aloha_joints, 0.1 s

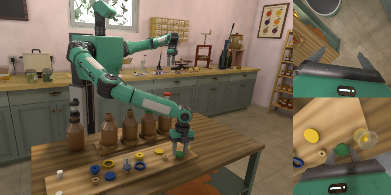R joints 70 28 -86 47 -100 74 -106, 757 -315 43, 0 0 -100, 81 59 0, 44. L joints 115 74 -100 119 103 -99 45, 462 385 381, 0 0 -100, 0 100 0, 110. Torso joints 676. Base. Camera 929 -1141 578, -38 87 -30, 91 41 4
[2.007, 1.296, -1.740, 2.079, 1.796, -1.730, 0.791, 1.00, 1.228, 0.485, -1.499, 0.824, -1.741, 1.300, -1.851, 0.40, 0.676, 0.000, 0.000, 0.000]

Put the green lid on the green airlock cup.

[2.007, 1.296, -1.740, 2.080, 1.796, -1.731, 0.792, 1.00, 1.281, 0.551, -1.493, 0.964, -1.734, 1.362, -1.809, 0.31, 0.676, 0.000, 0.000, 0.000]
